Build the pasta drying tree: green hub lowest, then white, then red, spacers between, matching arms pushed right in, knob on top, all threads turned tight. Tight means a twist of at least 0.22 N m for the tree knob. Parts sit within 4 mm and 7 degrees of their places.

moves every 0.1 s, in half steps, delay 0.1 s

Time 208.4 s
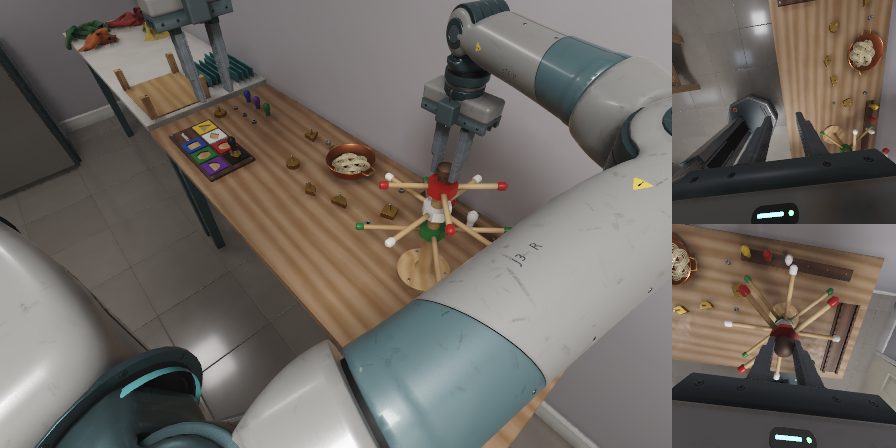C547 R550614388500600500537500407033e568546304 L440576407500600500576500565044e355517407

R499502498500656500500
R499502498500656500500
R499502498500654500500
R499502498500654500500e492482503
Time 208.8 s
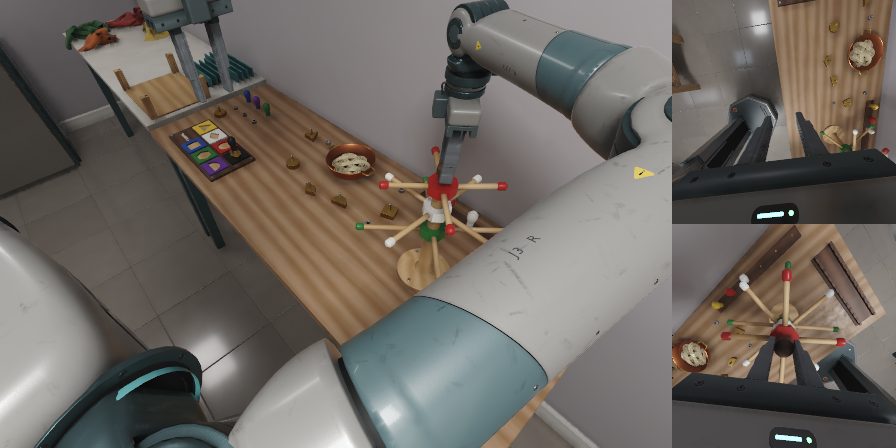C547 R550614388500600500463500407033e567543304 L440576407500600500576500565044e355517407

R499502498499654498500
R499502498499656498500
R499502498499656498500
R499502498500656500500
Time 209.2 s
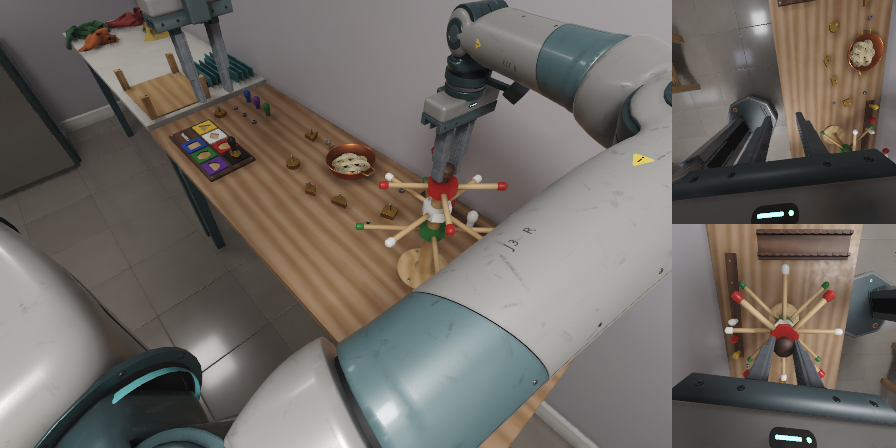C547 R549614388500600500403500477033e566539304 L440576407500600500576500565044e355517407

R499502498500654500500e489478506
R499502498499654498500
R499502498499654498500
R499502498499656498500
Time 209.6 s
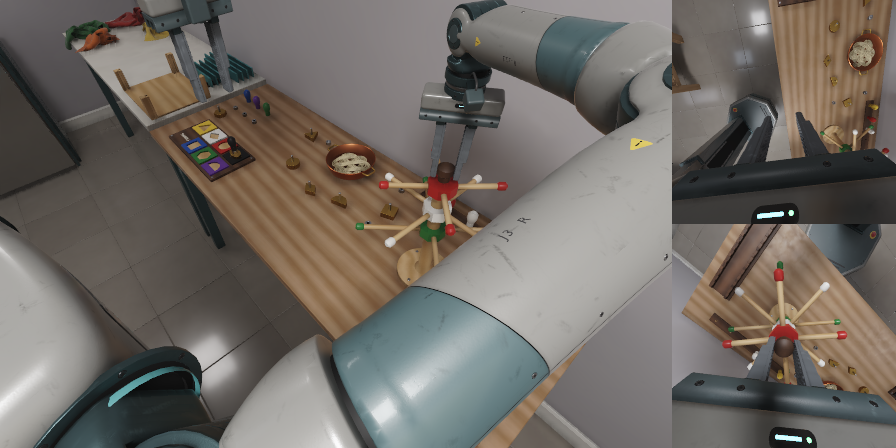C547 R549614388500600500418500558033e565535305 L440576407500600500576500565044e355517407

R499502498500656500500
R499502498500654500500e484474508
R499502498500654500500
R499502498499654498500
